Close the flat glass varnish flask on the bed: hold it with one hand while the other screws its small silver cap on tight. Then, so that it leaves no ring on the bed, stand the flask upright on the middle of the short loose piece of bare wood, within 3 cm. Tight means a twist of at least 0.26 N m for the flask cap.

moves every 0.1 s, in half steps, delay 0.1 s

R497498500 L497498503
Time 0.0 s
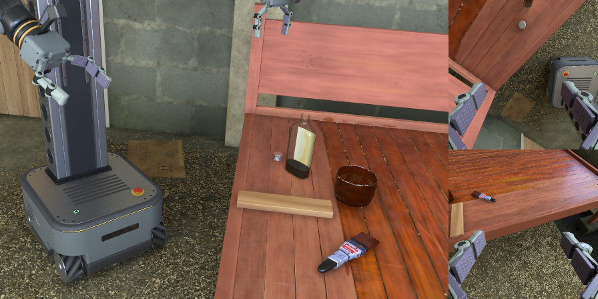C526 R438574452576553462456499410106e342558534 L538573599500600500422500437106e500502670

L500510500496498496500
L507528496493494490500
L516558490484488482500
R499498501 L521586482477482475460
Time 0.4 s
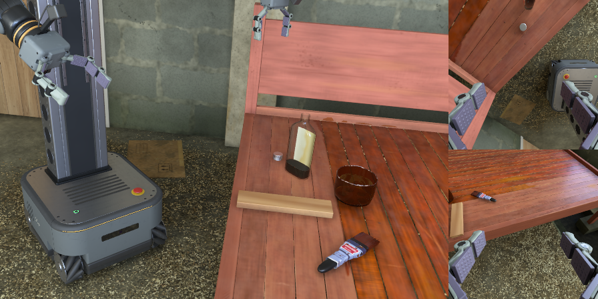C526 R438574452576553462456499410106e341558534 L539576599503600498423501436106e500500670

L525608477470476468460
L524620473465474465460
L521626473462472462460
L518626473462472459469
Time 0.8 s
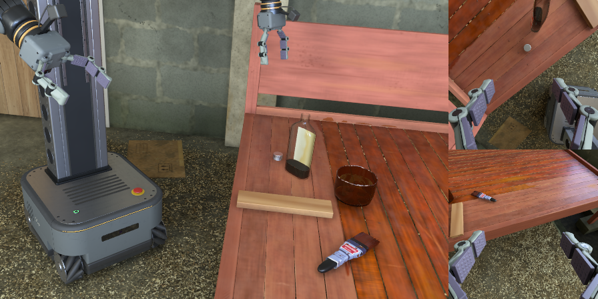C526 R438574452576553462456499410106e342558534 L543593595519597484432502427079e495513672

L511628472462470456500
L508626469463470455500
L503618466469474458500
L501606465477480463500
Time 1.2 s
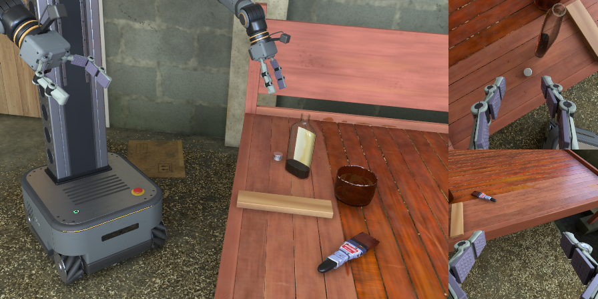C526 R438574452576553462456499410106e342558534 L546613591543585471445500417055e478537671

L500586466486488475500
L500568475493494484500
L500542483
L499522493
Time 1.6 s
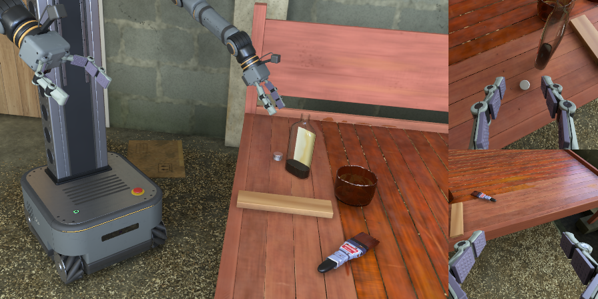C526 R438574452576553462456499410106e342558534 L546627586557576468451500413055e463552661

L499508499
hold
hold
hold
hold
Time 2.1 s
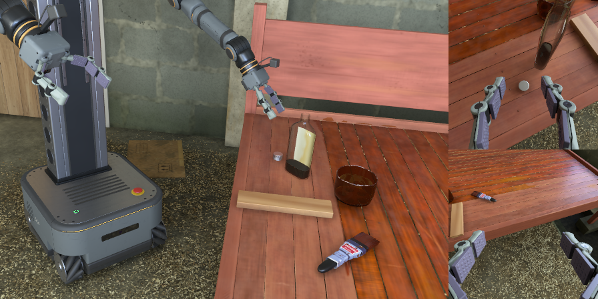C526 R438574452576553462456499410106e342558534 L546629585557575468451500413055e462554658

hold
L499496501
hold
hold
L499496501
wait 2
L499498501
R499500501 L499500501
R499508501e501510499 L499508501e500510500
R499522501e501524499 L499522501e501524499
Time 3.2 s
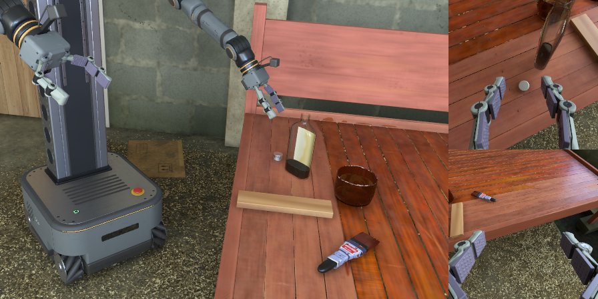C526 R438574452576553462456499410106e342558534 L546629585557575468451500413055e462554658

R497542500e503542500 L499540501e500542497
R497558500e503552503 L500558500e499554493
R499564501e503556503 L500564500e499560493
R499564501e503558503 L500562500e499560493
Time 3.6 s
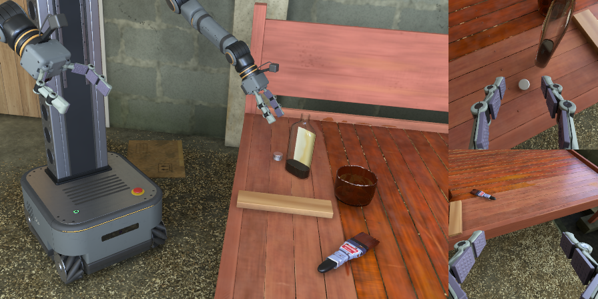C526 R438580452576553462456499410106e342563534 L546634585557575468451500413055e462559658

R499556501e503558500 L499556501e500558497
R499554501e501558499 L499554501e500556500
R499554501e501558499 L499554501e500558500
R499556501e501558499 L499556501e501558499
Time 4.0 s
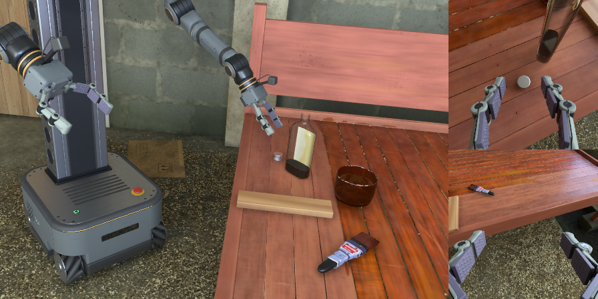C526 R438590452576553462456499410106e342572534 L546644585557575468451500413055e462568657

R499552499e501558499 L499550501e501556501
R499538499e500552494 L499538501e504550507
hold
R499506501
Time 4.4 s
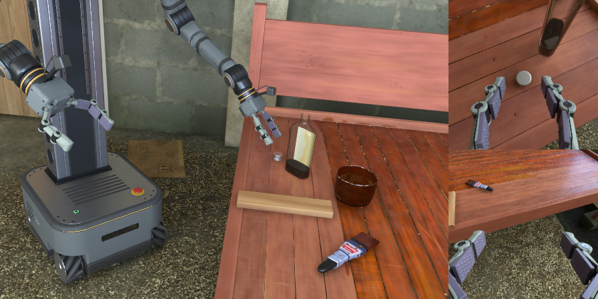C526 R438598452576553462456499410106e342581534 L546653586557575468451500413055e462577658

hold
hold
hold
L506510494
L511522491500500500490
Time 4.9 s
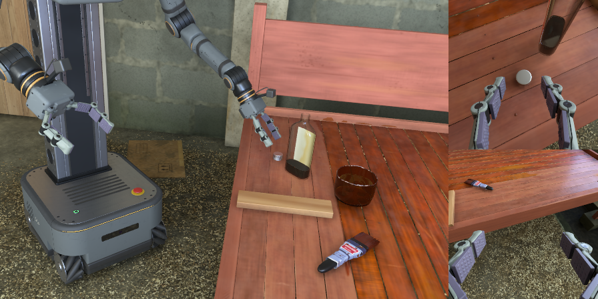C526 R438599452576553462456499410106e342583534 L546654586557575468451500413055e462579658

L518534487
L521540484
L523540486
L517536489
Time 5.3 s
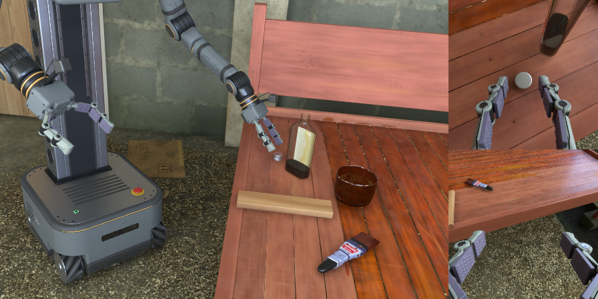C526 R438599452576553462456499410106e342583534 L549658584557575468451500413045e463581653

L513528493
L507520496
L506512497
hold
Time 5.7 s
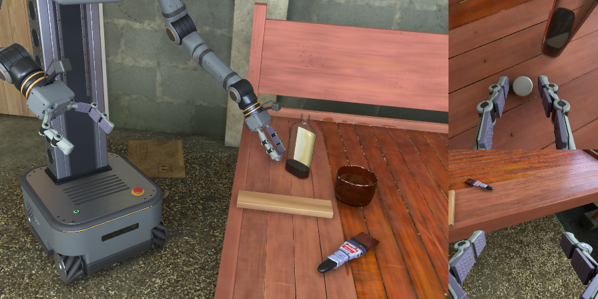C526 R438599452576553462456499410106e342583534 L552663582557575467451500413045e464582647

hold
hold
hold
L499498501500500500473
hold
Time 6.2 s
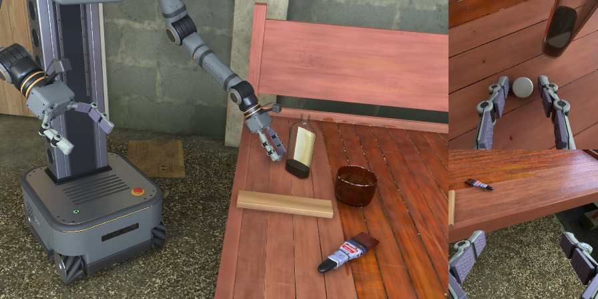C526 R438599452576553462456499410106e342583534 L552664582557575468451500413045e464583646

hold
hold
hold
hold
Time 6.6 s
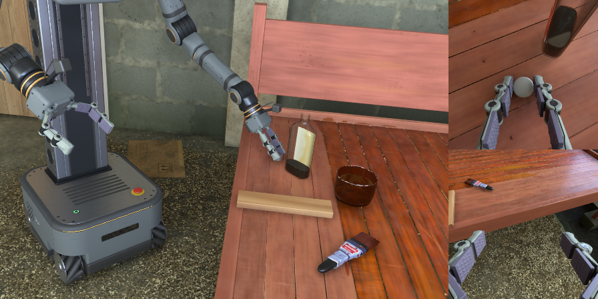C526 R438599452576553462456499410106e342583534 L552664582557575468451500413031e464583646

L500486500
L500464500499502499500
L501430496497504497500
L503394492494508494500
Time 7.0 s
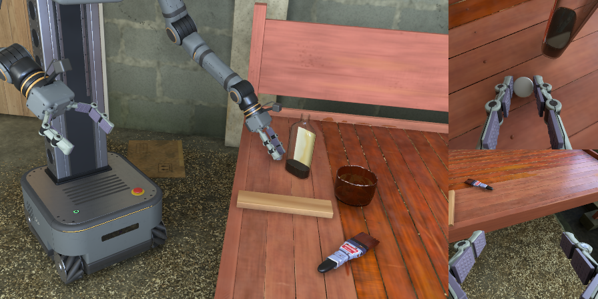C526 R438599452576553462456499410106e342583534 L552663582557575468450500413030e464582647

L507368484491514492500
L508354480489518486500
L511350475487522484500
L510350473486522483500
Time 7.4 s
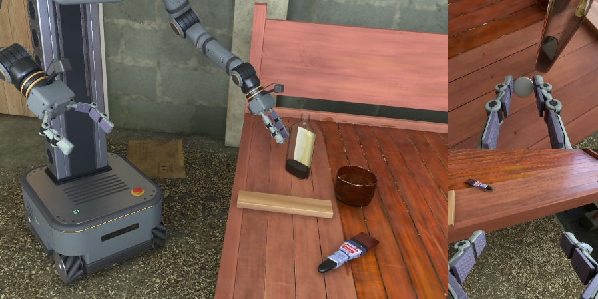C526 R438599452576553462456499410106e342583534 L553645580558572462446499416030e467577658

L513354462484526482500
L518364445483528480500
L525382426482530479500
L532408414482530479500
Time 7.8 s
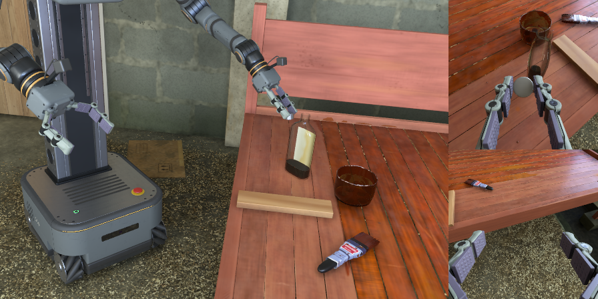C526 R438599452576553462456499410106e342583534 L555623575559563449435499424030e476566668

L534438418484524482500
L531468438490516487500
L521486459
L511496480
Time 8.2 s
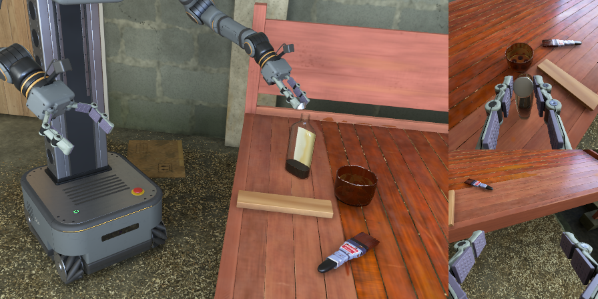C526 R438599452576553462456499410106e342583534 L560611562556553436425500434030e479568662

hold
hold
hold
hold
L499506501
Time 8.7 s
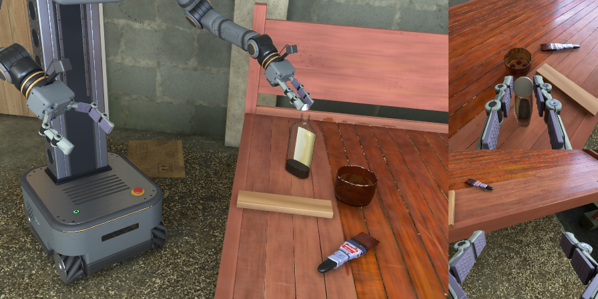C526 R438599452576553462456499410106e342583534 L562611560556551435424500435030e479570659

L497514503
L497516503
L499514501
L501508496
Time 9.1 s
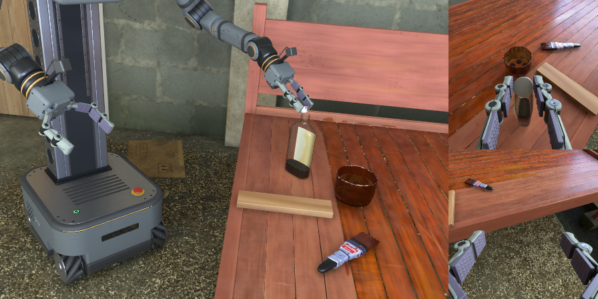C526 R438599452576553462456499410106e342583534 L562613560556551435424500435030e478571659

L506504491
L508500489501500501500
L508498489503500503500
L508498489509500508500
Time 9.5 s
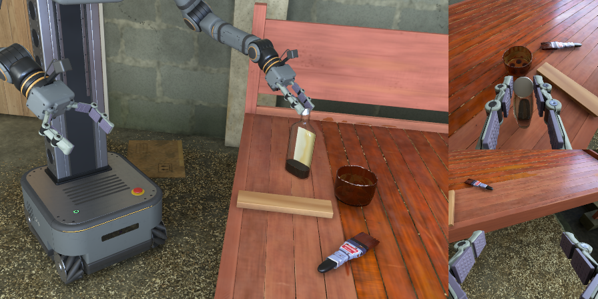C526 R438599452576553462456499410106e342583534 L563614559556552435424500435030e478572657

L507498490517500514500
L507500493523500520500
L506500494526500523500
L503500497526500523500
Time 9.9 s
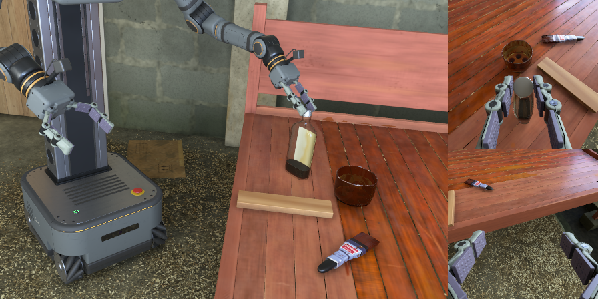C526 R438599452576553462456499410106e342583534 L565614557552561440424500435030e480573652

L500502497523500520500
L497504500518500516500
L496506501513500510500
L496506504509500506500
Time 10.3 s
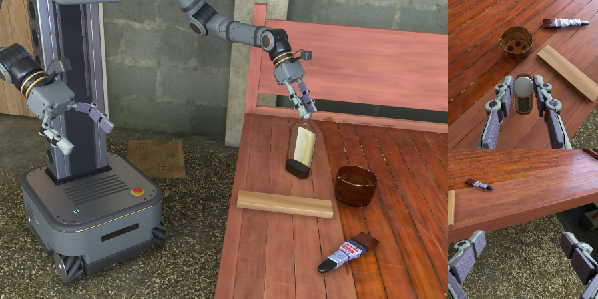C526 R438599452576553462456499410106e342583534 L565615557544573448424500435030e483573646

L496508504
hold
hold
hold
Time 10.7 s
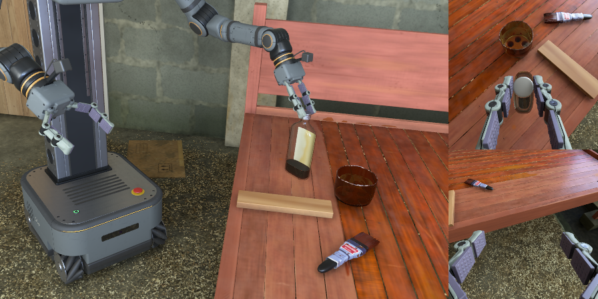C526 R438599452576553462456499410106e342583534 L564616557543575450424500435030e483573644

L499500501499500501517
hold
hold
hold
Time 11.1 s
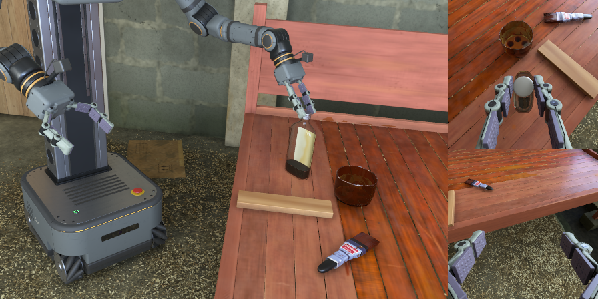C526 R438599452576553462456499410106e342583534 L564616557543575450424500435035e483573644

hold
hold
L496504504497500497526
L492518509491500492500
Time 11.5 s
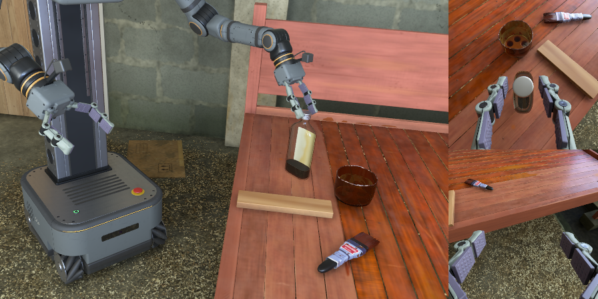C526 R438599452576553462456499410106e342583534 L564616557543575450424499435049e483573644

L486540514484500484500
L483566517477500480500
L486586514476500479500
L493600507480500483500
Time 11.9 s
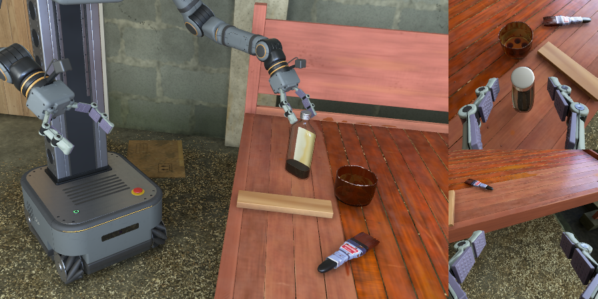C526 R438599452576553462456499410106e342583534 L563623559548567444424500435074e480574648

L500602500484500487500
L507598493490500490500
L507584490493498493484
L506568491
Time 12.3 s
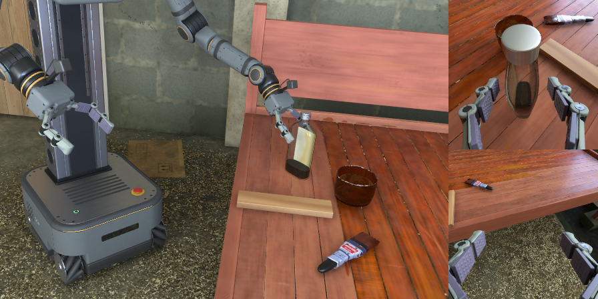C526 R438599452576553462456499410106e342583534 L563639559552559438424499435074e474579644

L504546493
hold
L501510499500500500500
hold
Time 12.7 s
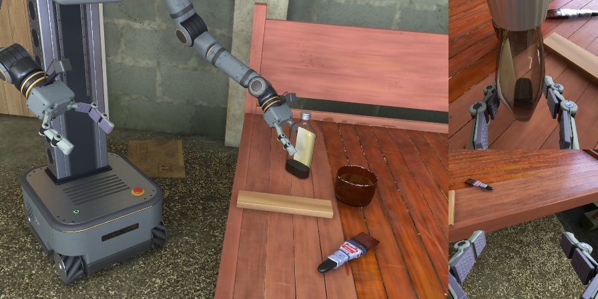C526 R438599452576553462456499410106e342583534 L564647558554557438424500435058e473581637

L499500501500500500496
hold
hold
L499498501500500500460
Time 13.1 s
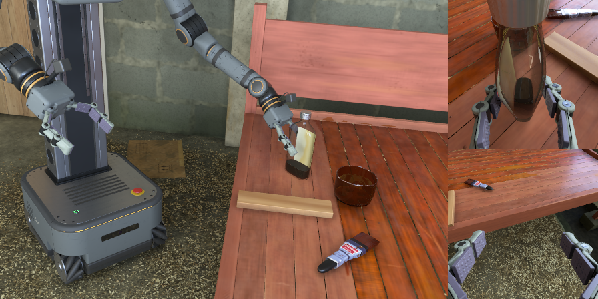C526 R438599452576553462456499410106e342583534 L564647558554557438424500435054e474581637

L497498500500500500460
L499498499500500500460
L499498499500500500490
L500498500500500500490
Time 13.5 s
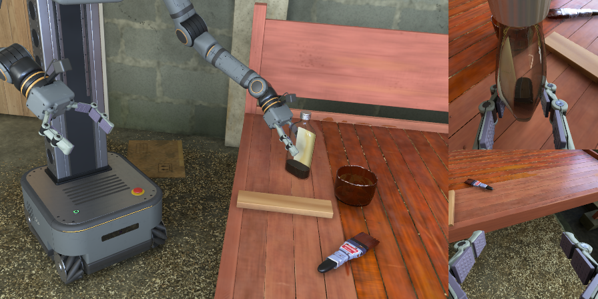C526 R438599452576553462456499410106e342583534 L564647558554557438424500435042e474581637

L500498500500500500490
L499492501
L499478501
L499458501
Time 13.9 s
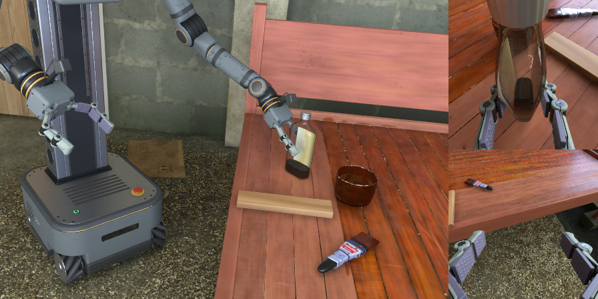C526 R438599452576553462456499410106e342583534 L564647558554558438424500435041e474581637

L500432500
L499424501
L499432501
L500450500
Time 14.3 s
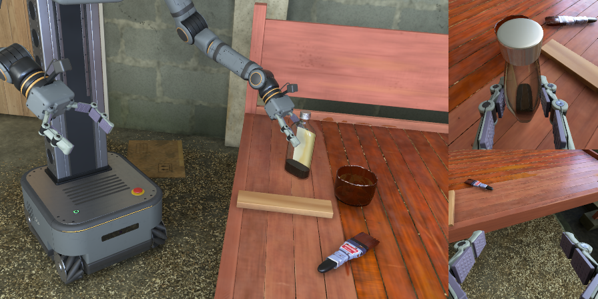C526 R438599452576553462456499410106e342583534 L564638558554558438425500434042e474580641

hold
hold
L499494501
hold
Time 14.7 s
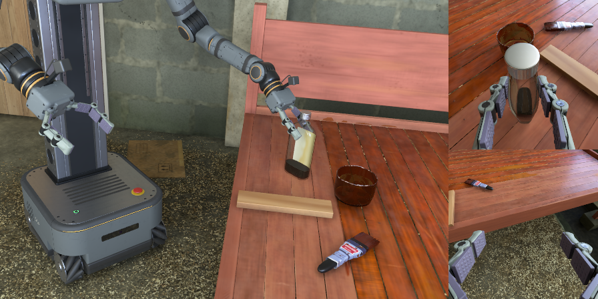C526 R438599452576553462456499410106e342583534 L564634558553558438424500434043e474579644

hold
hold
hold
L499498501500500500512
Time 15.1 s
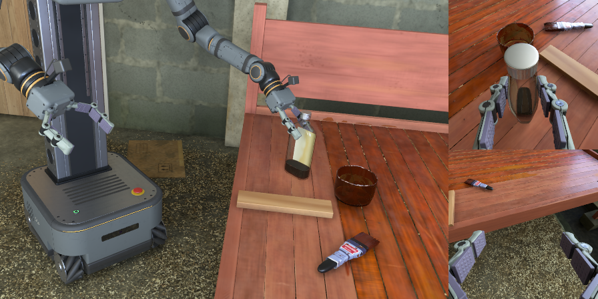C526 R438599452576553462456499410106e342583534 L564633558554557438424500434042e474578645

hold
hold
hold
hold
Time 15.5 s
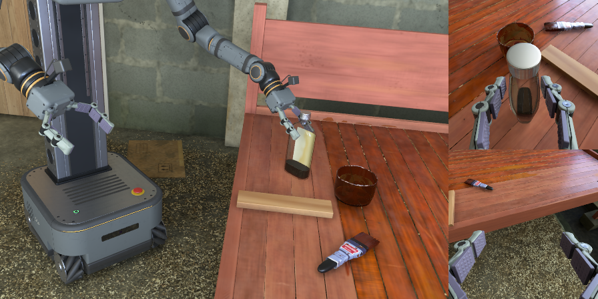C526 R438599452576553462456499410106e342583534 L564634558553558438424500434054e474578645

hold
L497500500
L497508500
L497520500
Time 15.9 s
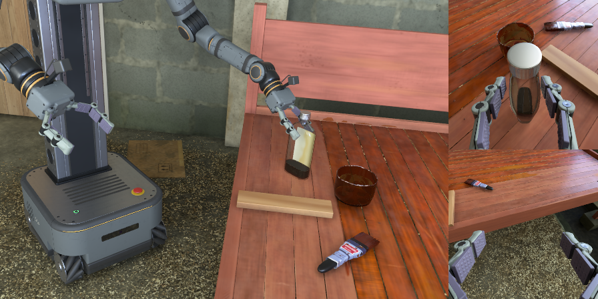C526 R438599452576553462456499410106e342583534 L564634558553558438424500435054e474578645

L500536500
L500548500
L500552500
L499552501
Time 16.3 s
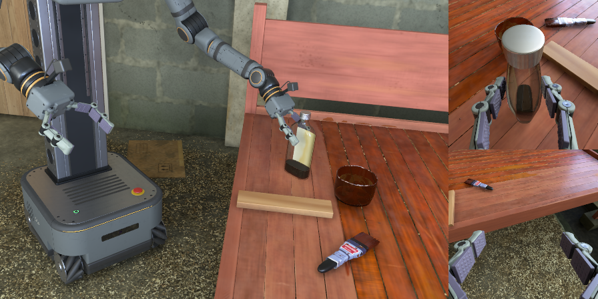C526 R438599452576553462456499410106e342583534 L564640557553558438424500435054e474579642

L499542501
L497532503
L499518501
hold
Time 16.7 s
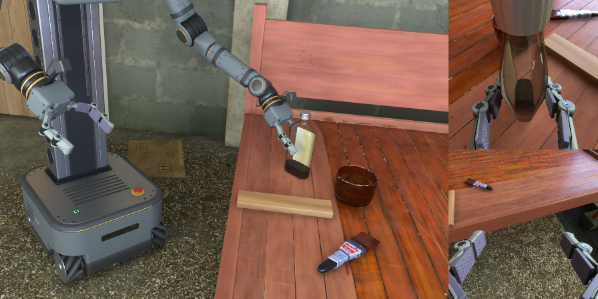C526 R438599452576553462456499410106e342583534 L564646558553557438424500435054e474580637

hold
L499498501500500500460
L499498501500500500460
L499498501499500499460
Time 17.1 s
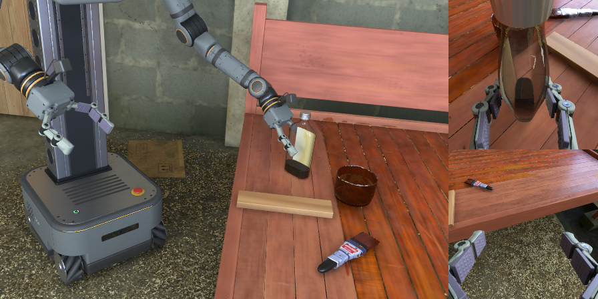C526 R438599452576553462456499410106e342583534 L564647558553557438424500435054e474581637

L499498501499500499460
L499498501500500500460
L499498501500500500490
L499494501500500500490
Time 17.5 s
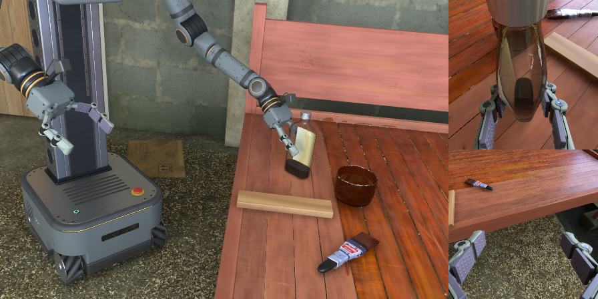C526 R438599452576553462456499410106e342583534 L564647558554557438424500435041e474581637

L499482501500500500490
L499466501
L500442500
L500426500
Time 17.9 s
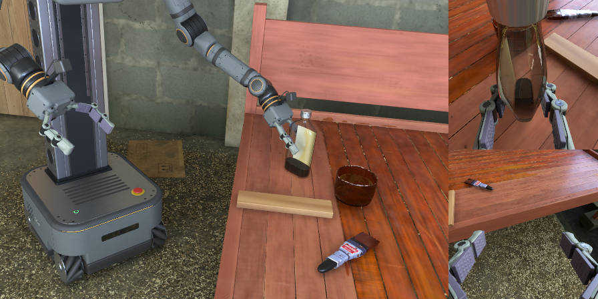C526 R438599452576553462456499410106e342583534 L564645558553558438424500434041e473580638

L499426501
L497436500
L497458500
hold
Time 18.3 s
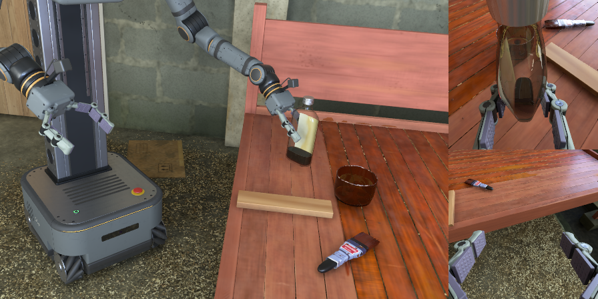C526 R438599452576553462456499410106e342583534 L564635558553558438424500434041e474579644

hold
hold
R499498501497498500500 L496494499499502499500
R504494504484486510500 L489490489501510499500
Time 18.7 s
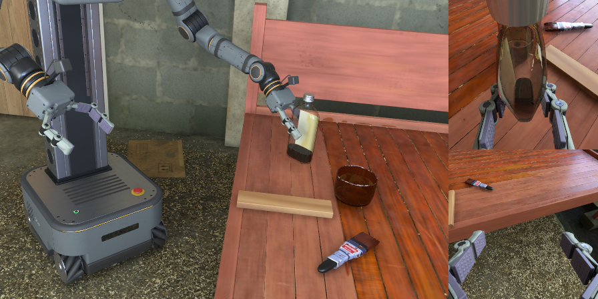C526 R438599452576553462456499410106e342583534 L564633558553557438424500435041e474578645

R513490507468468521500 L479484476501520499500
R524484513445444538500 L462474456503534497500
R534480517425424553500 L446466441504548496500
R540476520411412561500 L433460425506560494500
